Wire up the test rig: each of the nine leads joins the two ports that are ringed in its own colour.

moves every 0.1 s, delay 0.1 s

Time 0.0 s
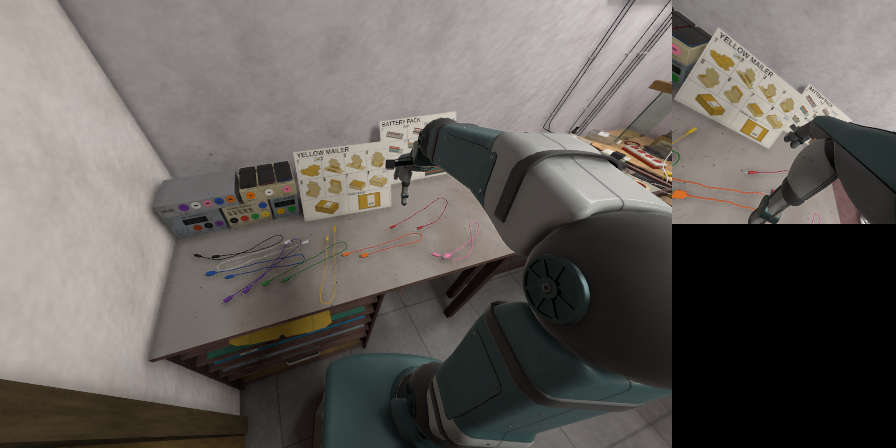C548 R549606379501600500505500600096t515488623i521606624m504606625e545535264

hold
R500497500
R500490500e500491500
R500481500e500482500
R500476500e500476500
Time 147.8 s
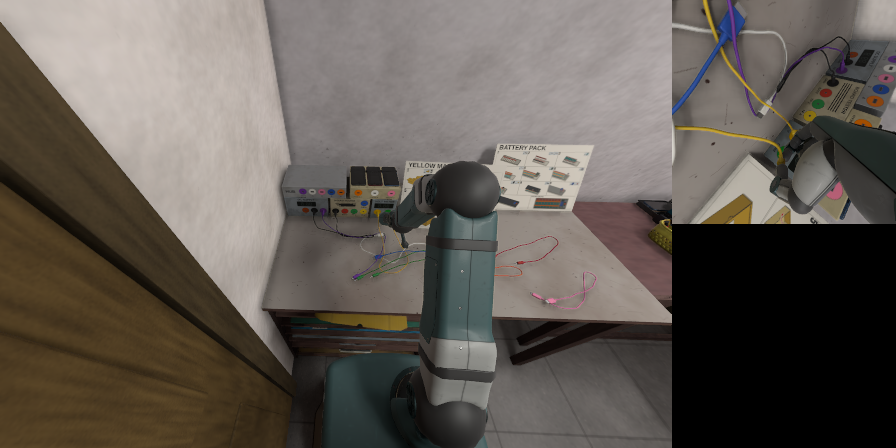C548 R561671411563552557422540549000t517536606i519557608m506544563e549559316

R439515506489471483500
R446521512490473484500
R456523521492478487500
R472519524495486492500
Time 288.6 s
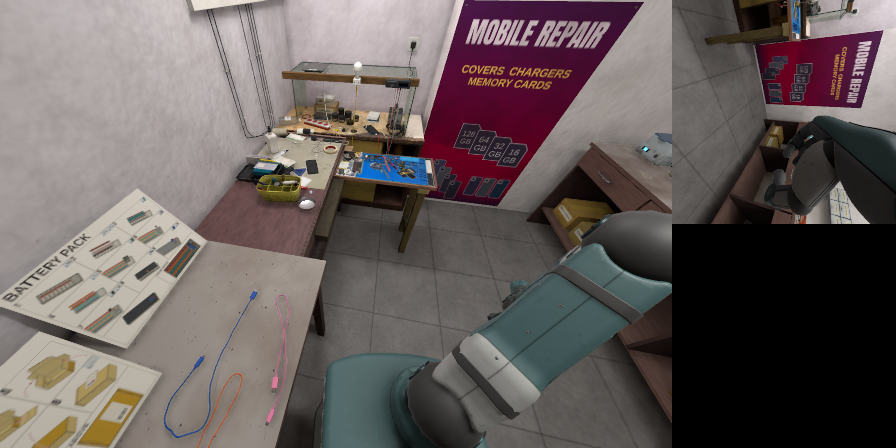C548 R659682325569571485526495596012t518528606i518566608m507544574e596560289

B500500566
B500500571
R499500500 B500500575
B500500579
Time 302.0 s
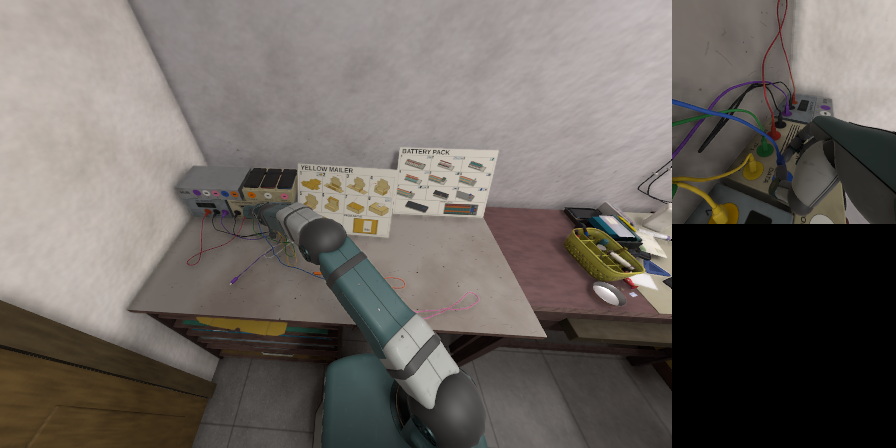C548 R420671423506562579400498510002t517534606i518557608m507545563e494594320

hold
hold
hold
R500500503499500498500
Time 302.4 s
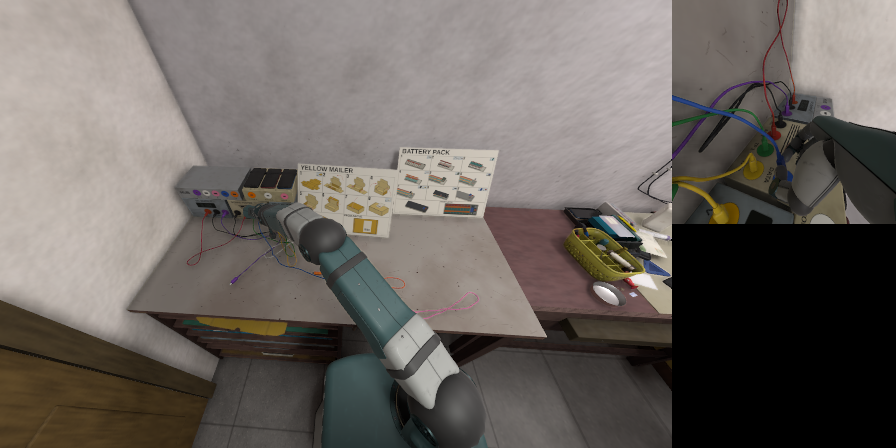C548 R420671423506561579400498510002t517534606i518557608m507545563e494594320

R500500505497499495500t503518490i504483488m500500499
R500501506497499495500t503519489i504482487
R500500505498499497500
R501500505499500498500
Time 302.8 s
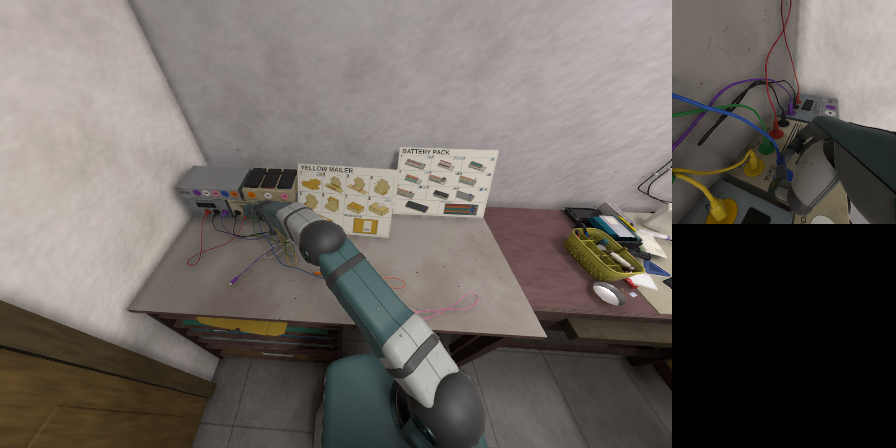C548 R420671424509563577400504509002t518534607i519557608m507545563e494596321

R501499505
R501500504
R500500502
R500499502
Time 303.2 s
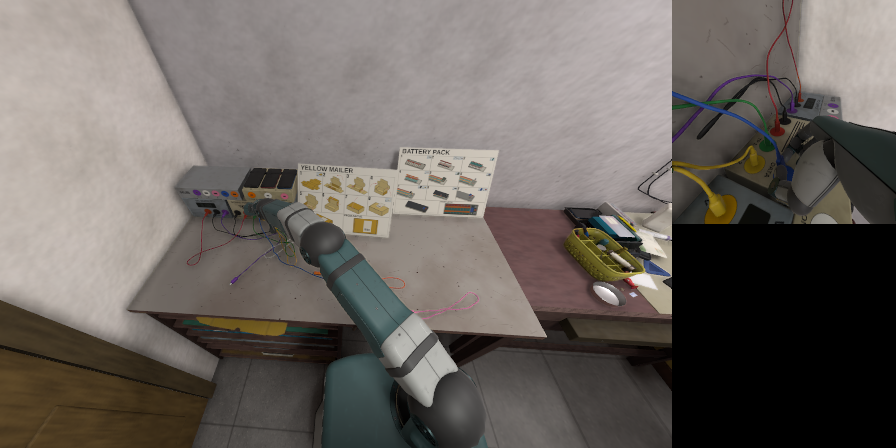C548 R420671426510564576401505509002t518534607i519557608m507545563e494599322

R500497502
R500496501
R500496501
R501497502
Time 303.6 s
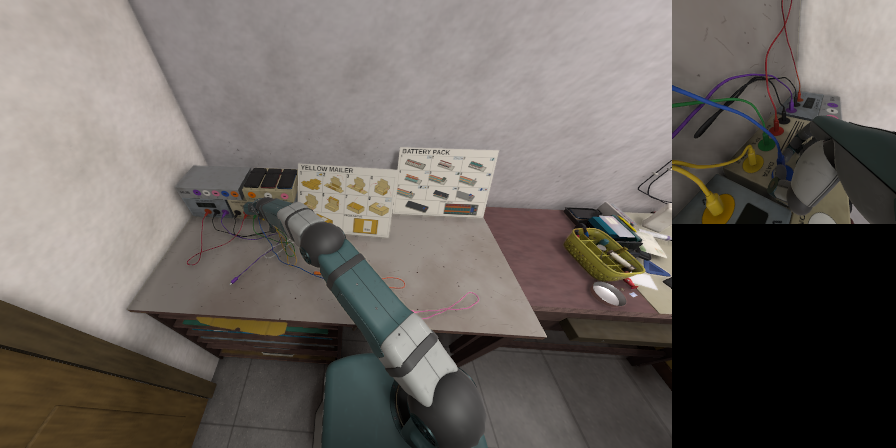C548 R420670426510564576401505509002t519534607i519557608m507545563e494599322

R501497503
R501498503
hold
hold
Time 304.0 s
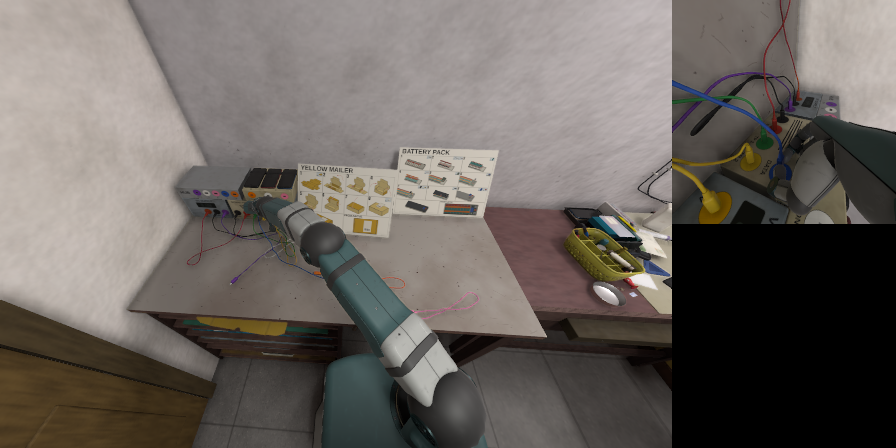C548 R420669427510564576401505509002t519534607i519557608m507545563e494599322

R500500501500500501500
hold
hold
R501500501500500500500
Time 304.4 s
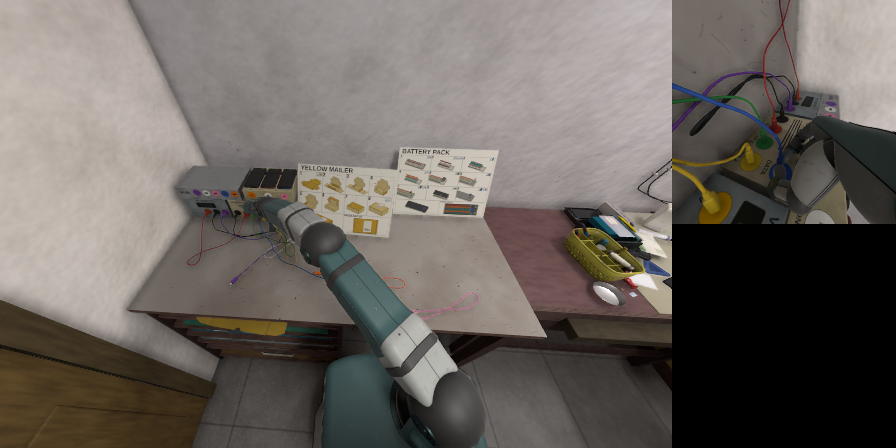C548 R420670427510564577401504509002t519534607i519557608m507545563e494599322

hold
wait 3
R501501502
R501501504
R501501505
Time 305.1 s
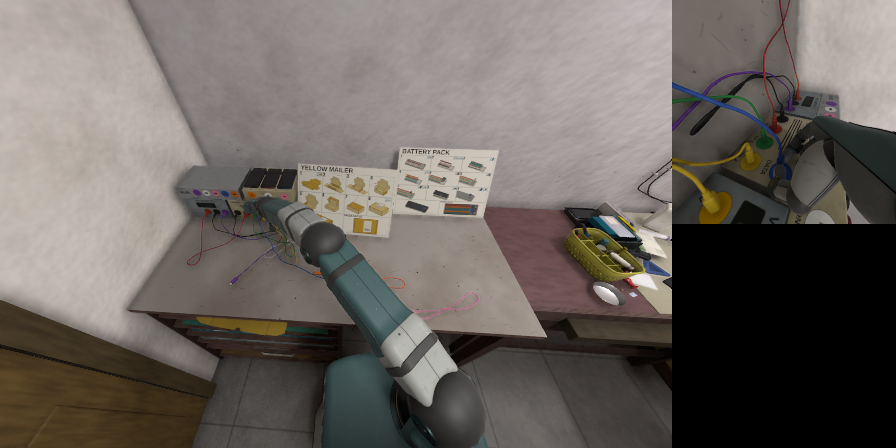C548 R420670427510564577401505509002t519534607i519557608m507545563e494599322

R502502506500501500500
hold
hold
hold
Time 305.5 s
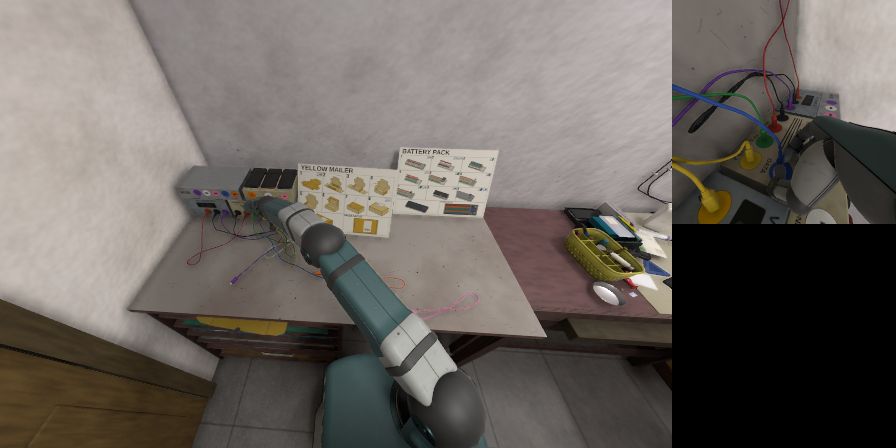C548 R420670428510563577401504510002t519534607i519557607m507545563e494600323

hold
R501502504
R501502505
hold
hold
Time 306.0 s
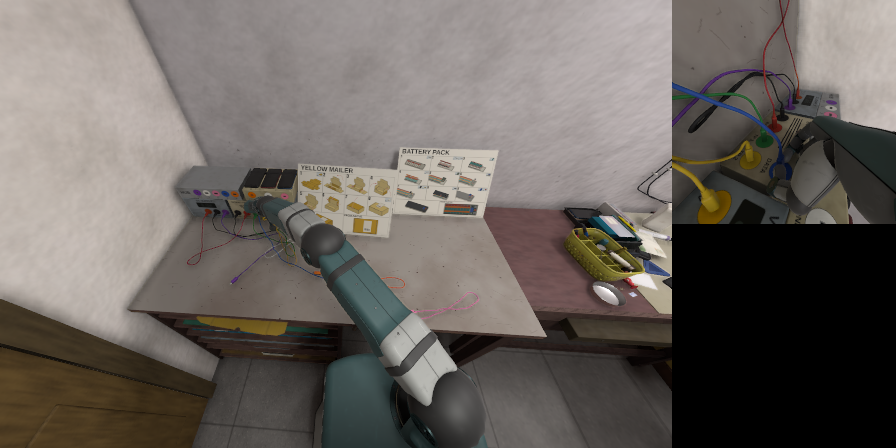C548 R420670429510564577401505510002t520534607i519557607m507545563e494601323

R501502504t500515492i503486492
R501502502t500505498i501495498
R501502501t500499500i500501500
R501501499t500496501i500503500
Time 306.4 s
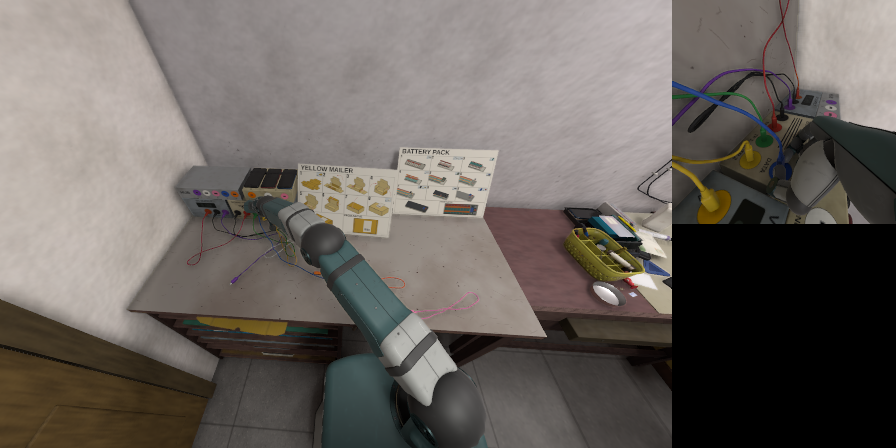C548 R420669428510563577401504509002t520533607i519557607m507545563e494601323

R501498494499500500500t500494501i500505500
R503493486499500501500t500498500m500499503
R513486476496504506500t499495499i499507500m500499505
R525482469492509511500t498498499i499506500m500500506
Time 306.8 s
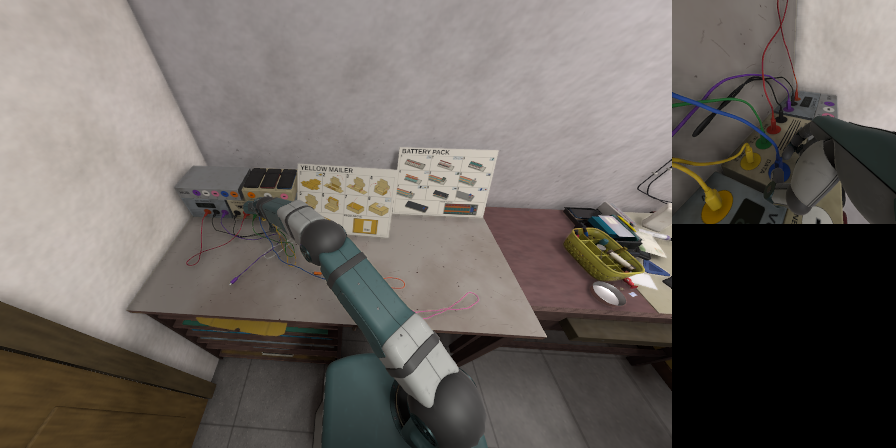C548 R421669425510564576401504509009t520529607i519561607m507545563e495596321

R540482470487515516500m500500506
R551487475484520518500m499500506
R559494481483522518500m499499505
R560500483483522517500
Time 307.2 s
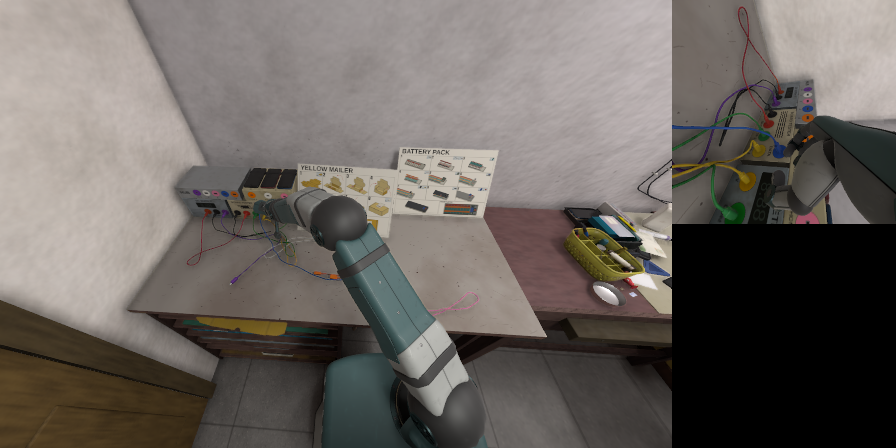C548 R437662412509579561407485533014t518527606i518567607m506544572e502575315

R561505484483523515500
R560508485484523514500i499500500
R560512486484523513500
R560515486484523512500
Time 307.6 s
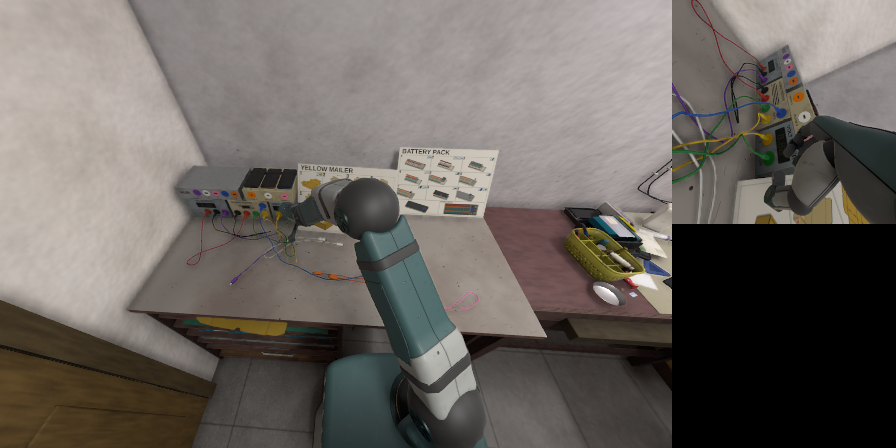C548 R461665405506592540426477563014t518527606i517567607m506543574e513563312

R560518487485523511500
R559520489485523510500
R559523490485523509500
R558524491486523508500
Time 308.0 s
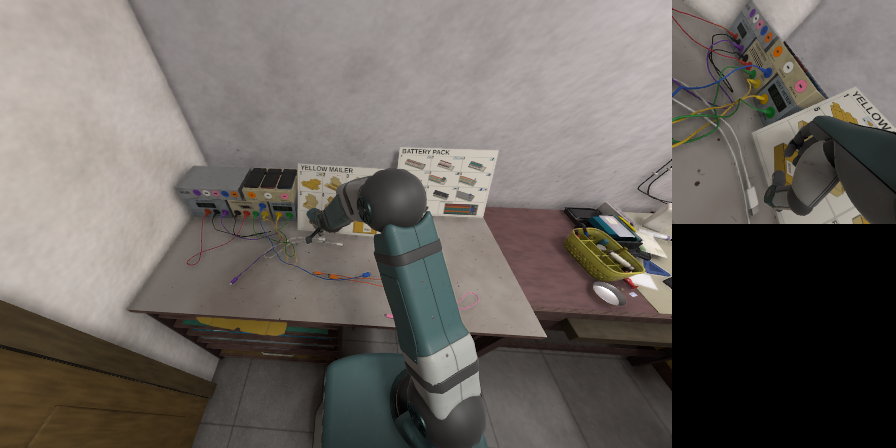C548 R484673398500598519454483587014t518527606i517567607m506543574e521559312

R555524491487522507500
R550522492488520506500
R539518495491515504500
R526512497495510503500
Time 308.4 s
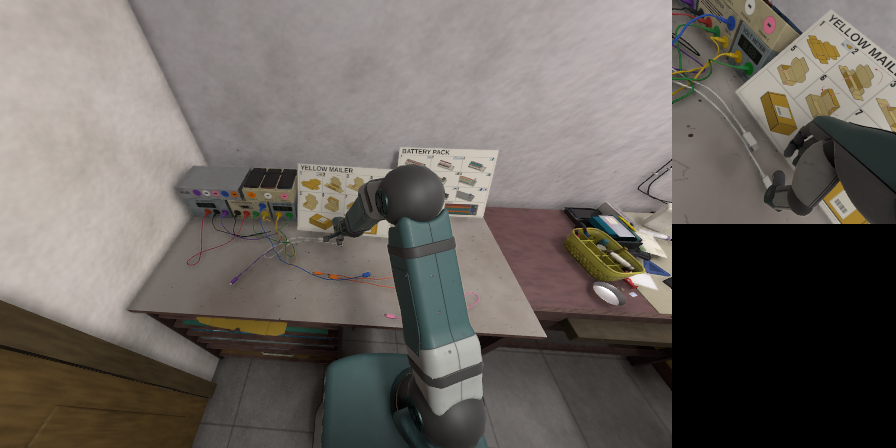C548 R504682394493600502483497599014t518527606i517567607m506543574e529559315

R514506499497505501500
hold
hold
R501500500
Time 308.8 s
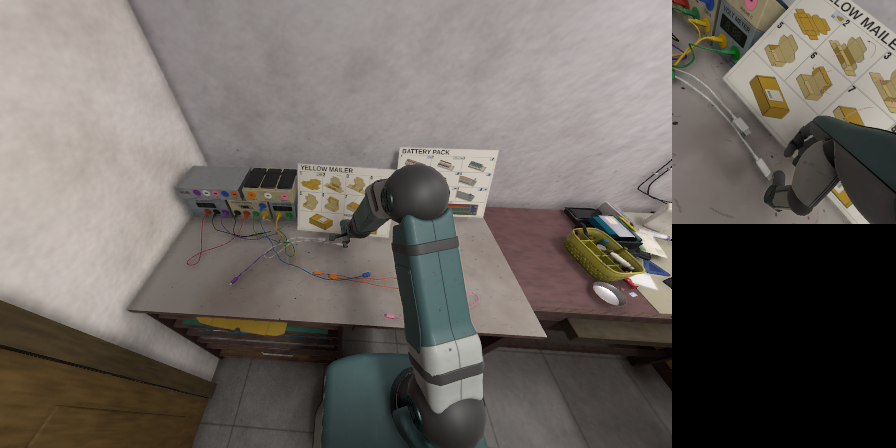C548 R509684393491600499490500599014t518527606i517567607m506543574e531560316

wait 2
R496503500500499500500
R492506499500498500500
R490512499500498500500
R491517499500498500500
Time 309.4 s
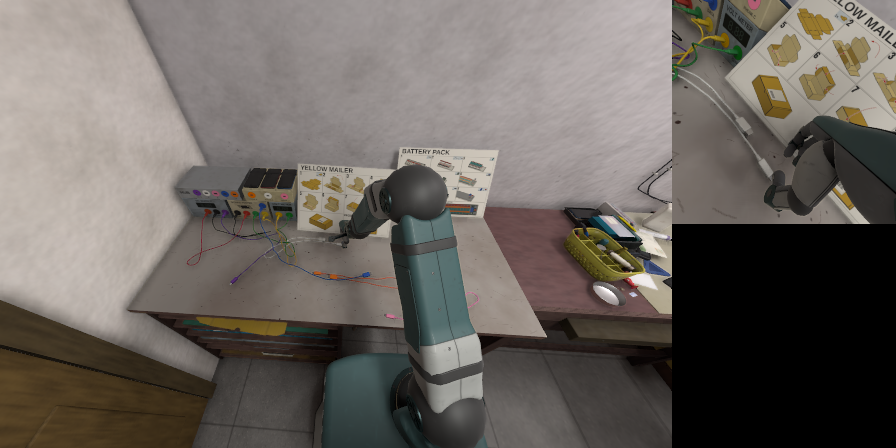C548 R507686393491600499488500599014t518527606i517567607m506543574e531561317

R494518499
R498514500t500505500i501495500
R500508500
R501504500
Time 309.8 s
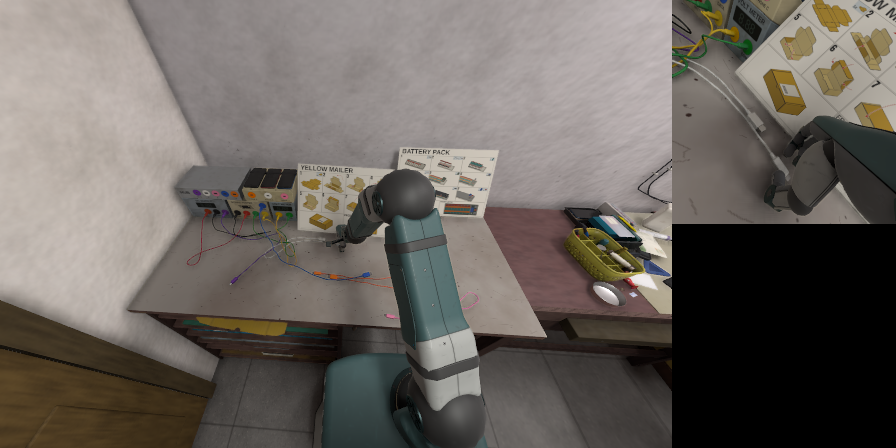C548 R505692393491600499486500599012t518527606i517566607m506543574e529565320

R501502500i500495500
Rt500501500
Rt500502500i500495500
Rt500503500i501495500
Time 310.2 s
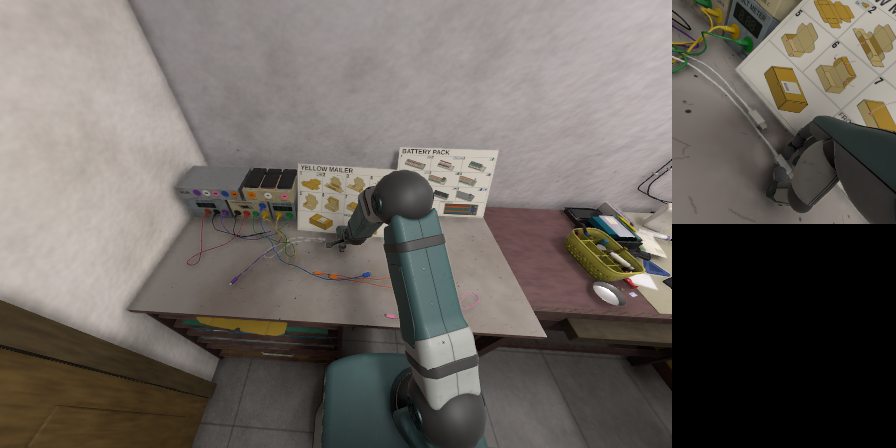C548 R505693393491600499487500599005t518532606i518560608m506543574e529566321

R501501499i500498500
Rt500501499i500499499
Rt500503498i500497498m500500497
Rt501505497i501495497
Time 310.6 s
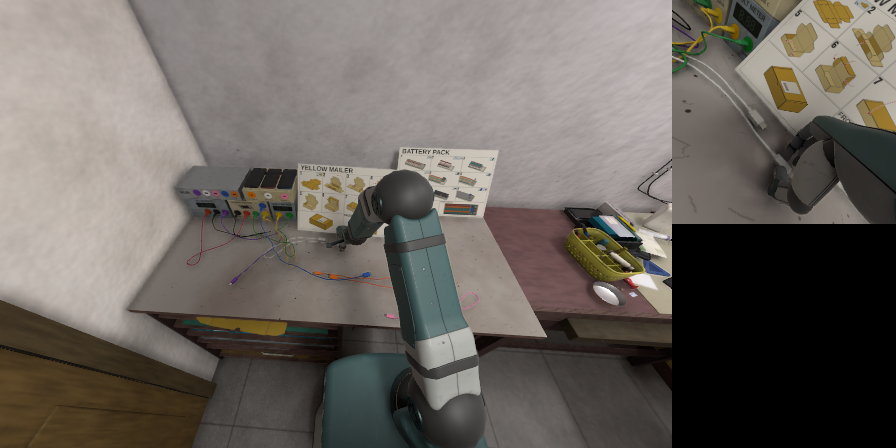C548 R505693393491600499487500599003t518533606i518559608m506543574e529566321

R500500500500499500500t501504498m500500497
R500499497501495497500i501495499m500500497
R499499493502489493500i501496499m500500497
R498499489504482488500t500503499m500500497
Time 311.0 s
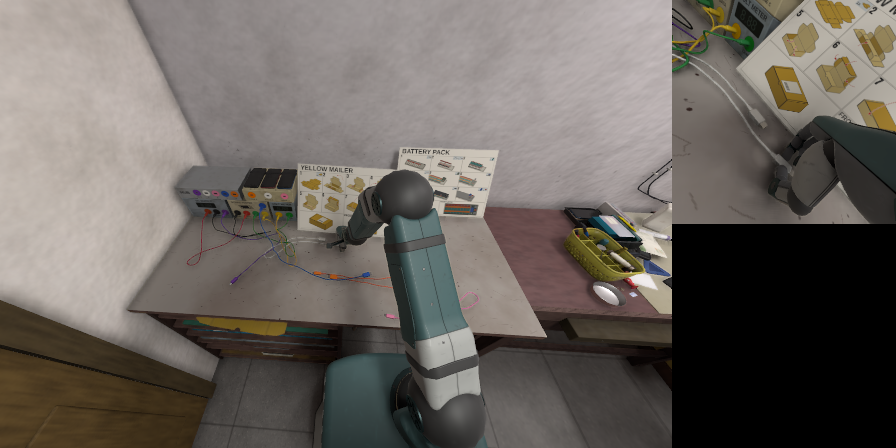C548 R506693392493600499484500599002t518534606i519558607m506543570e529566321

R498499487506477485500m500500497
R498499486508475483500t500502499m501500497
R498499487509474483500i500497499
R498500488511475484500m500501499
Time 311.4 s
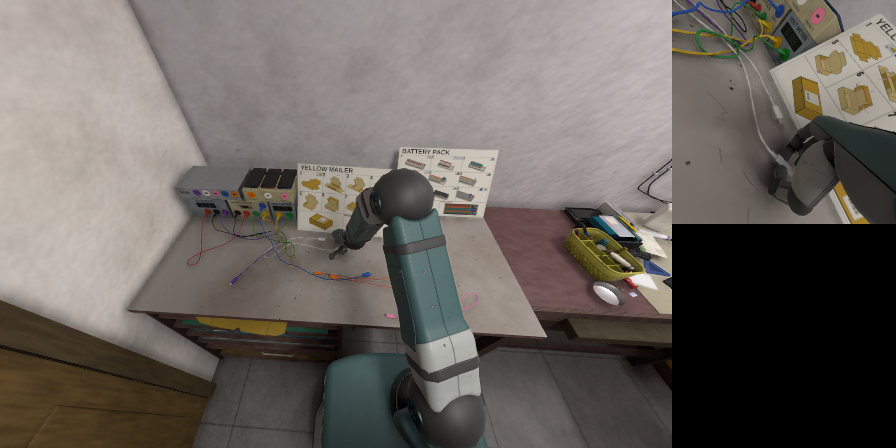C548 R506693389509599506460498592002t518534606i519558608m506543567e527563318

R498500489513476485500
R498500492516477485500
R498500495518479485500
R499501497520481486500
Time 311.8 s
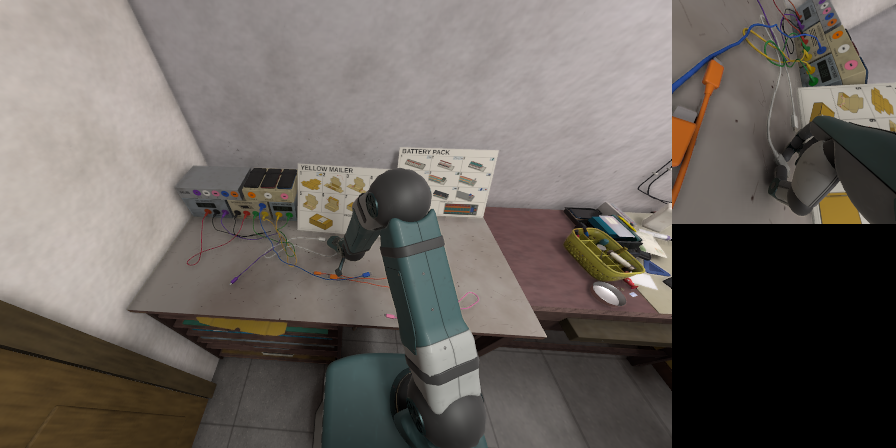C548 R506692385526592528431497572002t518534606i518558608m506544565e525563317

R500501498522483487500m500500501
R500501498520487489500
R500501499515491492500
R500500500509495496500
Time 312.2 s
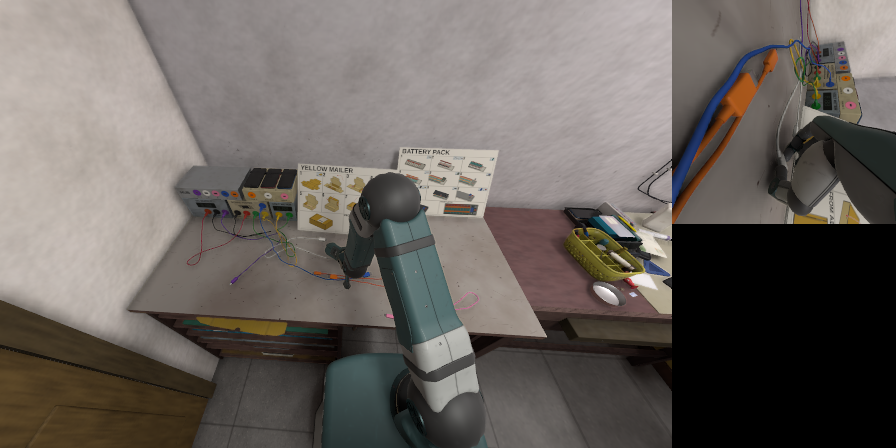C548 R505691385531572563413495549002t518534606i518558608m506544566e523567320

hold
hold
hold
Rt501505498i501494497m500500501
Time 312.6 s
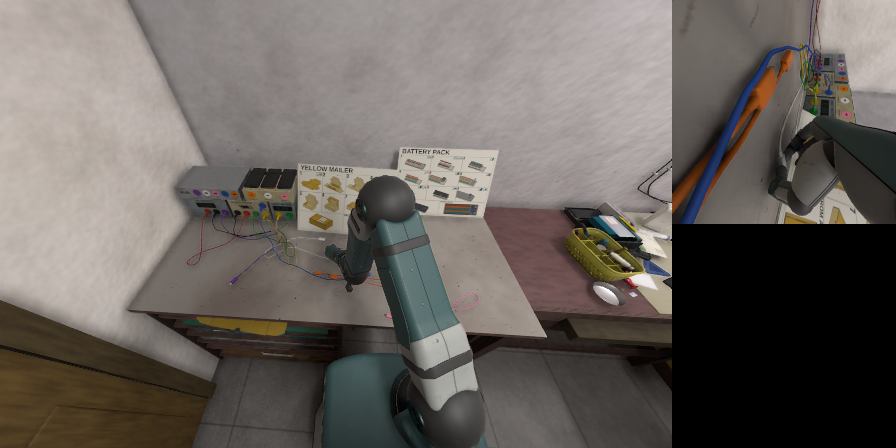C548 R505691385531565569411494545002t518534606i518558608m506544566e522569321

R499500500t501511495i502489494
Rt502515492i503485491m500500499
R499499501m500500498
R499492500t502517491i503485490m500500497
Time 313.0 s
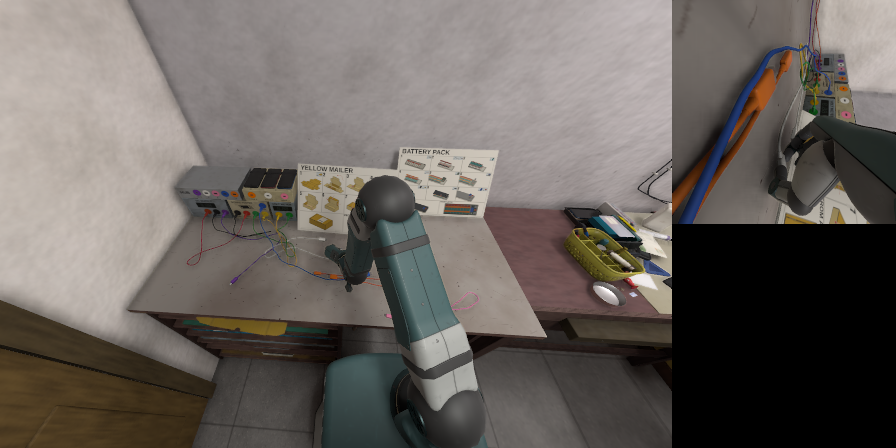C548 R505691385531565569411494545002t518534606i519557608m506544566e522569321

R497482500500499500500m500501498
R490470498500497499500
R482462498500495498500
R473461497500493498500
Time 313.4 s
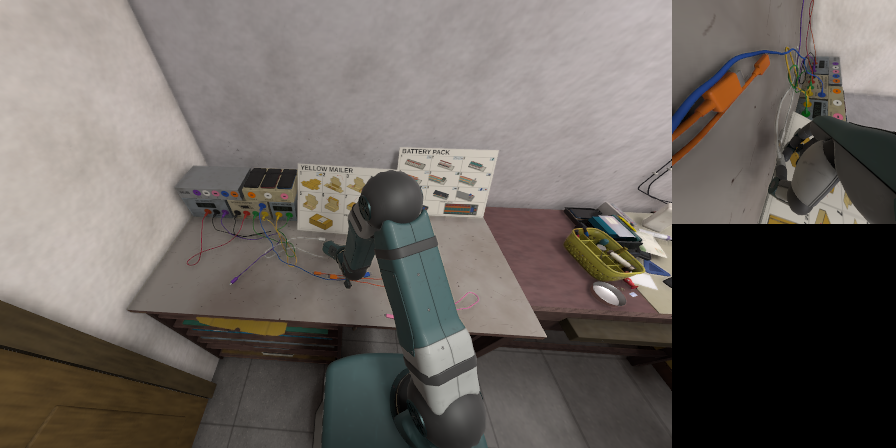C548 R502682385529565570410495542002t518534607i520557608m506545563e523563317

R466464497501492498500
R461469498501491498500
R459473500501491497500
R457476502501490497500
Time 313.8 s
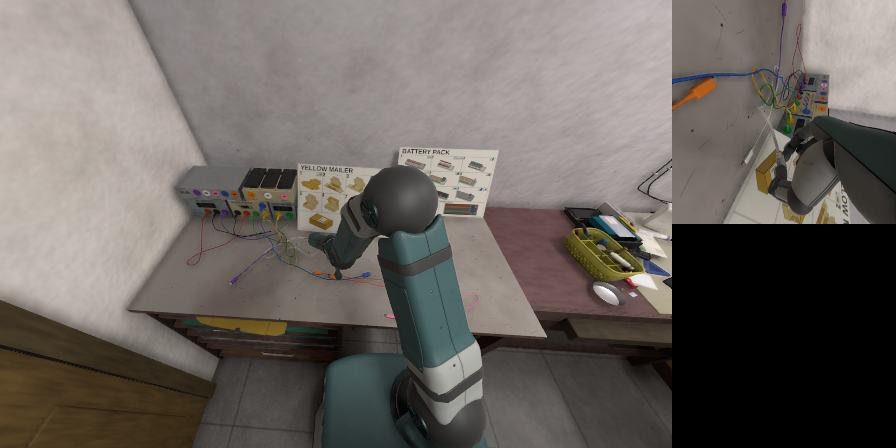C548 R490670384524564573406497533002t518534607i520557608m506545563e522554305

R456478504501491497500
R455480507501491498500
R454482509501492498500
R454484512501492498500
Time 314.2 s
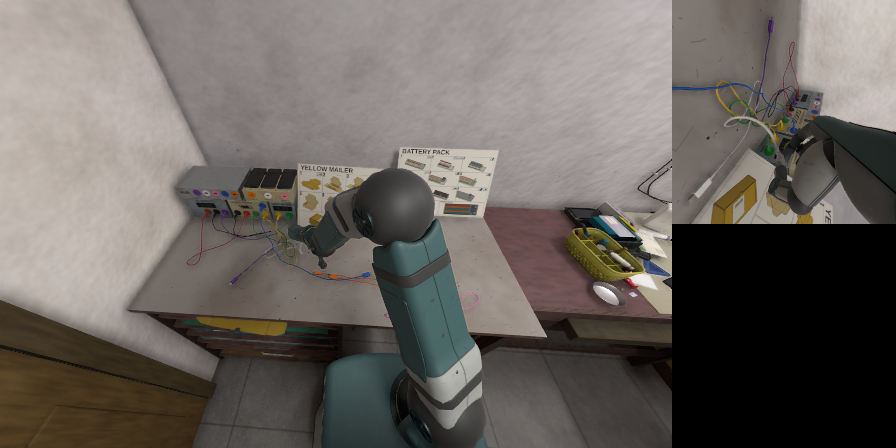C548 R473660386517562577402501521002t518534607i520557608m506545563e518551300

R454485514501493498500
R454487516501493498500
R455489518501494498500
R456491522502495498500
